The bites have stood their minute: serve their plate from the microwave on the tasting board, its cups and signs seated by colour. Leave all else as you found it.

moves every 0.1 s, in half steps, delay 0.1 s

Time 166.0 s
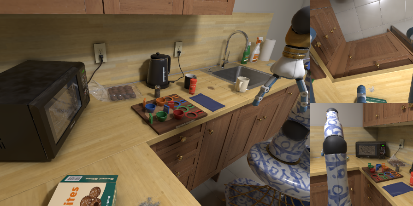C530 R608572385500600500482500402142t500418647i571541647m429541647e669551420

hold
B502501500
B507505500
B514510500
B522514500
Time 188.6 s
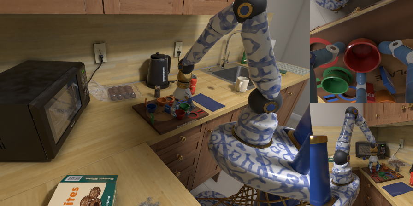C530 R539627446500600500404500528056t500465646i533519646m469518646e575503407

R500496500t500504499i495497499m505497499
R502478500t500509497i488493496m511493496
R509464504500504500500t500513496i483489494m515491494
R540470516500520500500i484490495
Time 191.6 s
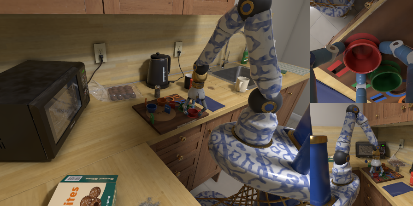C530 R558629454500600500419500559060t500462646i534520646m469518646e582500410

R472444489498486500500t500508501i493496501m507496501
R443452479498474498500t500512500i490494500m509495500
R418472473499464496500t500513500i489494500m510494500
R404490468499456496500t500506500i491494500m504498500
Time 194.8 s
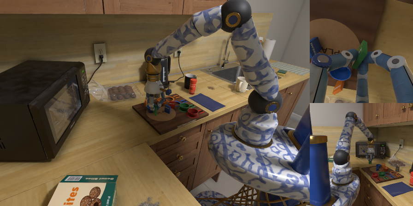C530 R507613436506600500403506476004t500486646i506506644m494506643e564508403

R580498562494550501500
R582500562494552501500
R584500562494552501500
R582500562494552501500
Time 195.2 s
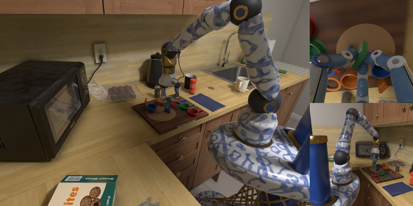C530 R526611451503600493402504519004t500486646i506506643m494506643e574503409

R582500562494552501500
R582500562494550501500
R582500562494550501500e508502524
R580500562494552501500
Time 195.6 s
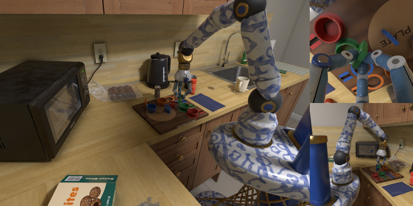C530 R544611465497599488416505555004t500486646i506506643m494506643e578503415

R577506557494552501500
R566514551496546501500
R542530534498528500500
R521544516
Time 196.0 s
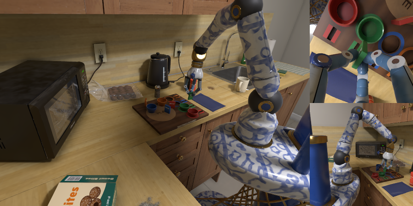C530 R558613476492599485439507579004t500486646i506506643m494506643e578504420

R507548505
R502542500
R500524498
R500508500
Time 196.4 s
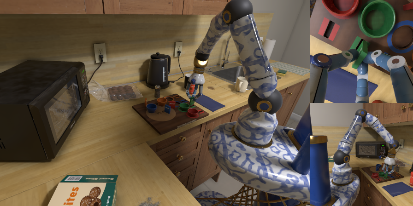C530 R561623478492599485442507581004t500486646i506506643m494506643e574508426

hold
hold
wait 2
R500502500500502500500
R500506500
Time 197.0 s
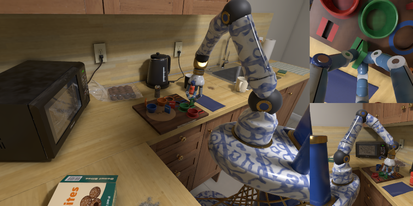C530 R561624478491599485442507581004t500486646i506506643m494506643e574508426

R500510500
R502510500
R506506503
R509502506
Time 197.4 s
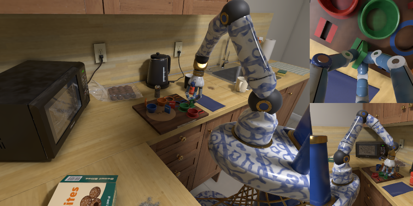C530 R561626478491599485443507582004t500486646i506506643m494506643e573509427

R502504502505500493500
R494506497511500486500
R491508494512500482500
R493508495509500483500t500512494i489492493m510492493
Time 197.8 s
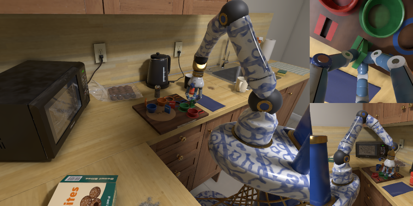C530 R561627478498600490443507582004t500486646i506506643m495506643e570510424

R494506497506500491500t500504498i496497498m504497498
Rt500499500i501500500m499500500
Rt500499500i501501500m499501500
R500502500t500499500i502501500m498501500
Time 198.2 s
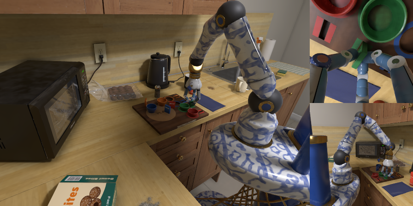C530 R560628478504600494444507582007t500485646i507507644m494507644e568510422

Rt500498500m498501500
Rt500496500i503501500m497501500
hold
Rt500499500i505502501m495502501
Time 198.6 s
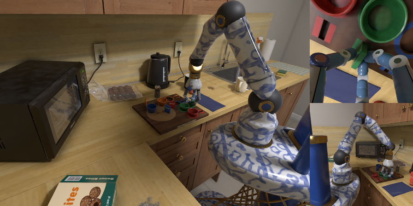C530 R560628478504600494444507582012t500481646i509508644m491508644e568510423

Rt500499500i506502502m494502502
Ri506501502m494501502
R500488500
R500464500i503501501m497501501
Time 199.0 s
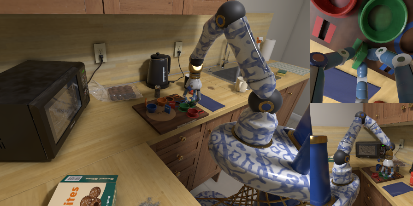C530 R560628478504600494444507582021t500480646i515509646m485510646e568510422

R485450495t500495501i506503501m494503501
R452452485502500500500t500489500i510506500m489506500
R423466476t500485500i514508500m486508500
R408486471502500500500t500483500i516509500m484509500e473508471
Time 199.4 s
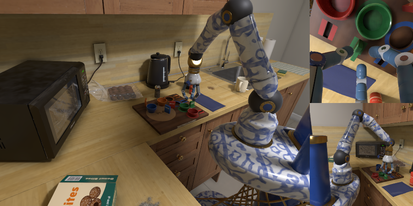C530 R553618476504600495444506583038t500472647i523513646m477513646e570507416

R400498469504500503500t500488500e462514473
R400500469
R400500469501500504500
R398500469503500505500
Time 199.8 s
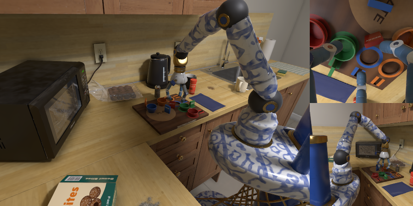C530 R532617469503600497444504583067t500458647i536521647m464521647e562510410

R400500467
R400500469504500503500
R409500473
R431500479501500504500
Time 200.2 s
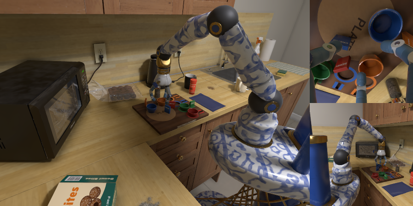C530 R510617461502600499444502583068t500458647i537521647m464521647e554516406

R458500486
R483498495502500502500
R496500499
hold
